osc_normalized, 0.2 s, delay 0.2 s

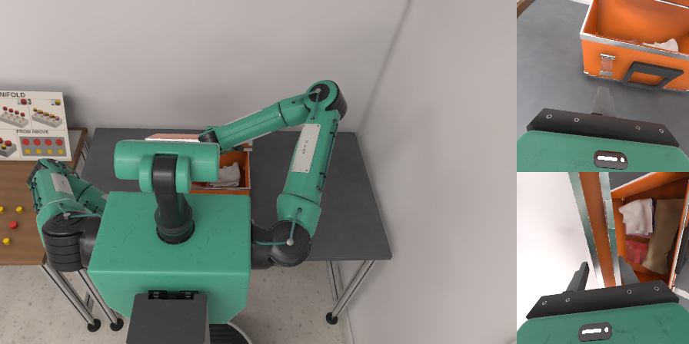R 598 -47 314, 69 2 -72, -72 -2 -69, 55. L 405 129 120, 78 2 -63, 3 -100 0, 0. Base. Camera -373 -113 1329, 64 -7 -77, -2 -100 8

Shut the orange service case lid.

[-0.078, 0.001, -0.100, 0.001, -0.061, 0.000, 0.01, 0.000, 0.000, 0.000, 0.000, 0.000, 0.000, 1.00, 0.000, 0.000, 0.000]
